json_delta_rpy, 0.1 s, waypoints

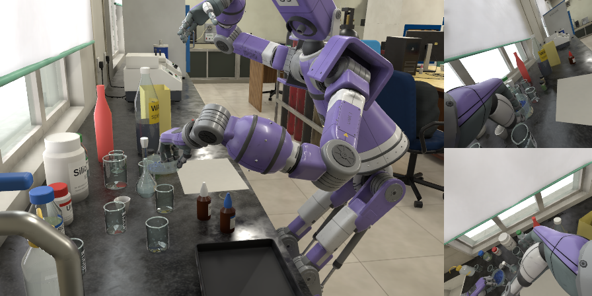R 460 -52 1266, 17 80 -57, 86 -41 -32, 96, tips 15 -12 123, 21 106 124, 4 106 125, -13 107 122. L 546 240 937, 9 -37 -93, -63 70 -34, 0, tips 17 -39 124, 21 -54 126, 5 -48 122, -13 -51 122. Camera 591 1204 1302, -16 -93 -32, -99 16 2

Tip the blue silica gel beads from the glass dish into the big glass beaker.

{"right": {"position": {"x": -0.3, "y": -0.1, "z": 0.1}, "rotation": {"roll": 0.0, "pitch": 0.0, "yaw": 0.1}}, "left": {"position": {"x": 76.0, "y": -5.5, "z": 21.3}, "rotation": {"roll": 1.5, "pitch": -0.4, "yaw": -0.7}, "thumb": {"thumb_x": 3.3, "thumb_y": -36.9, "thumb_z": -21.4}, "index": {"index_x": -3.2, "index_y": 27.0, "index_z": -14.0}, "middle": {"middle_x": -0.2, "middle_y": 5.5, "middle_z": -3.1}, "ring": {"ring_x": 1.5, "ring_y": 6.6, "ring_z": -3.2}}}
